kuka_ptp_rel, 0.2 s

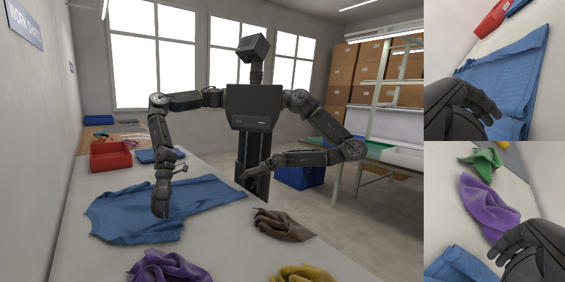R joints 86 43 -124 87 52 -22 52, 581 -206 87, 0 0 -100, 92 40 0, 34, tips 12 16 104, 18 63 105, 3 63 105, -11 63 102, -23 65 92. L joints 25 52 -91 133 16 -32 9, 197 18 60, 6 -22 -97, -12 97 -22, 33, tips 13 -16 104, 18 -62 106, 3 -62 105, -10 -63 103, -23 -65 92. Torso joints 812. Base. Camera 1142 157 514, -92 -32 -24, -34 94 3

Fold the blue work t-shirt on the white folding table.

R: PTP_REL {A1 -0.05, A2 -2.25, A3 -1.36, A4 -2.61, A5 4.38, A6 2.34, A7 -4.48}
R: GRIP(34.2)
L: PTP_REL {A1 -9.95, A2 -0.40, A3 6.40, A4 -0.27, A5 -10.09, A6 0.73, A7 6.93}
L: GRIP(33.3)
